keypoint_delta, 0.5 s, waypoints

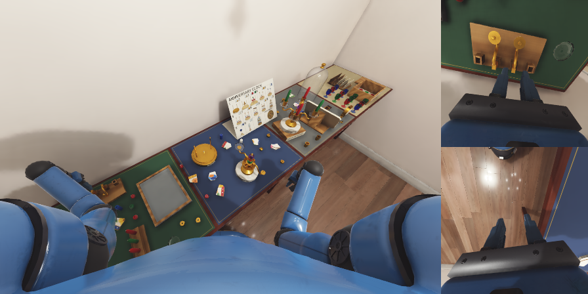R 403 797 295, 0 100 0, -76 0 65, 41. L -681 728 257, -2 100 3, -78 0 -62, 28. Base. Head -1 54. Camera 1622, 0 81 58, 100 0 0

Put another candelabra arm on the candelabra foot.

R501500500 L499555503502499503495499498 B500500500
